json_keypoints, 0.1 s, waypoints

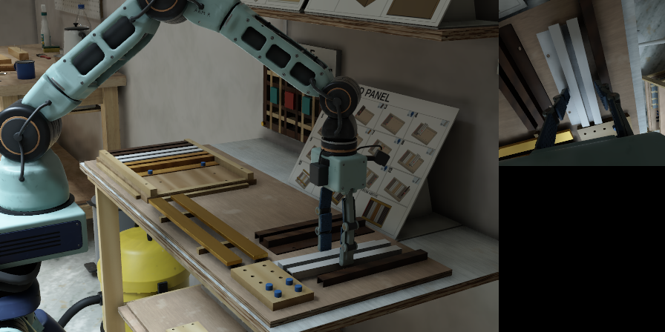R 493 -345 909, 0 -1 -100, -5 -100 1, 61. Base. Camera -220 -1288 1418, 47 83 -29, 87 -49 0
{"arm": {"points": [492.3, -344.6, 1029.1, 494.7, -305.2, 908.8, 490.5, -385.7, 909.4]}, "base": [0.0, 0.0, 0.000]}

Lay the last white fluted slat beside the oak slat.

{"arm": {"points": [492.2, -344.5, 1021.1, 494.7, -305.3, 900.8, 490.5, -385.7, 901.4]}, "base": [-0.2, -0.8, 0.000]}
